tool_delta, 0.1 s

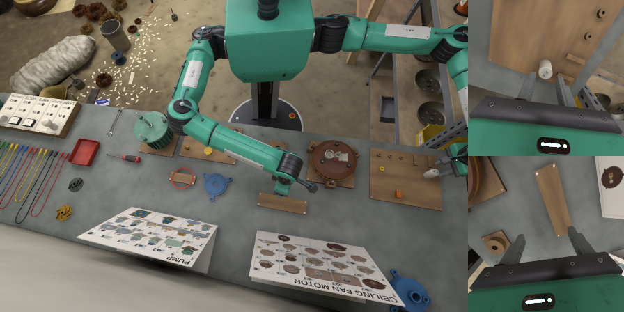R 89 876 230, 0 100 0, -38 0 -93, 80. L 705 933 294, 0 100 0, 1 0 100, 38. Base. Camera 1810, -11 92 38, 99 12 0

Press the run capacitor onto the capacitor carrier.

R500500500 L499499503500500500500 B500500500
